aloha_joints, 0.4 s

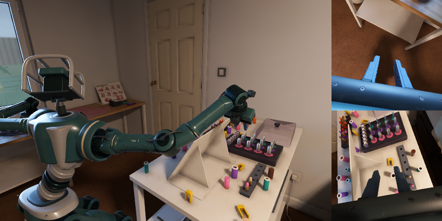R joints 138 83 -92 46 -98 94 -25, 371 -748 292, 62 -6 -78, -22 -97 -10, 33. L joints 83 132 -74 120 70 -92 -100, 145 649 139, -2 50 -86, 100 4 0, 33. Torso joints 253. Base. Camera -435 -835 603, 83 48 -30, 49 -87 -3
[1.452, 2.301, -1.283, 2.103, 1.217, -1.614, -1.750, 0.30, 2.416, 1.454, -1.599, 0.794, -1.706, 1.646, -0.434, 0.30, 0.253, 0.000, 0.000, 0.000]

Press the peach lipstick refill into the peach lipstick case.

[1.452, 2.300, -1.283, 2.103, 1.217, -1.615, -1.750, 0.30, 2.393, 1.721, -1.639, 0.932, -1.613, 1.449, -0.530, 0.30, 0.253, 0.000, 0.000, 0.000]
